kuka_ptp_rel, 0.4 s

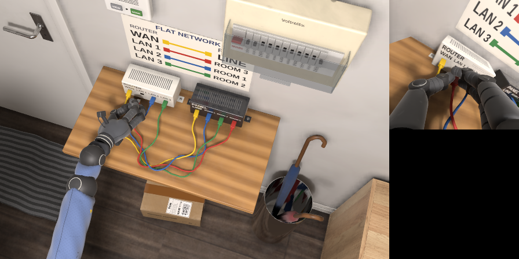R joints -11 12 11 106 10 -31 73, 733 -549 53, 85 -37 -37, -18 -87 47, 0, tips 0 -9 175, 15 2 175, -15 19 179. Torso joints 922. Base. Camera 34 -766 1432, 40 0 -91, 0 -100 0

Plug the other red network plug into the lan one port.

PTP_REL {A1 2.97, A2 -0.35, A3 -0.34, A4 -0.42, A5 1.59, A6 -6.87, A7 -1.89}
